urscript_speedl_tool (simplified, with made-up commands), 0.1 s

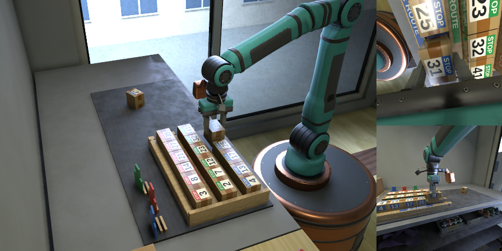R 97 745 1078, 0 100 0, -93 0 -37, 49. Camera 852, 0 56 83, 100 0 0

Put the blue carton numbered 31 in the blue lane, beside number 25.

speedl(in_tool([-0.009, 0.017, 0.008, 0.00, 0.00, 0.00]), a=5)
rq_move(147)
